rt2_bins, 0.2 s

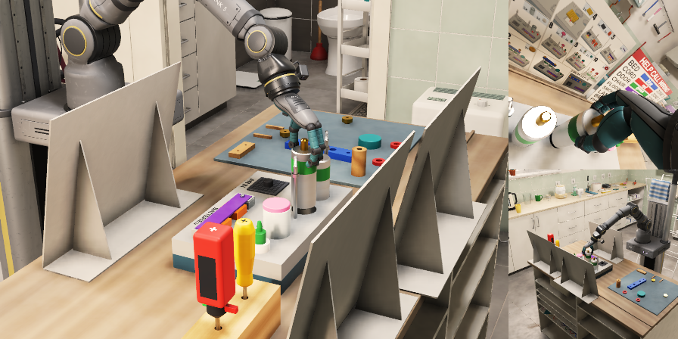R 625 -135 166, -1 0 -100, 86 -51 -1, 39, tips 13 11 104, 20 63 105, 5 63 106. Base. Camera 1123 -1329 689, -41 82 -39, 90 44 -1

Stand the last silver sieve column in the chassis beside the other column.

0 129 128 123 128 128 128 176 128 128 128 128 128 128 128 128 128 128 128 128
